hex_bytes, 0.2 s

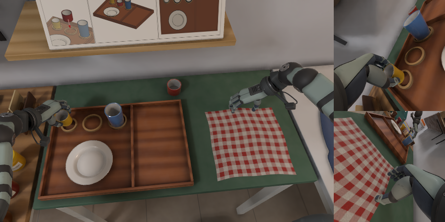R 276 711 458, -1 100 0, -100 -1 -3, 64, tips 12 1 104, 18 77 105, 3 77 105, -10 78 102. L -352 683 405, 8 98 18, -37 20 -91, 36, tips 13 -19 104, 17 -66 105, 3 -68 105, -11 -62 102. Base. Camera 755, 0 84 54, 100 0 0

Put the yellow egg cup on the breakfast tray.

80080080080080080035A80080080080080080080080080080080080081C82E84079780181DBCF800800800800800800800800800800800800800800800
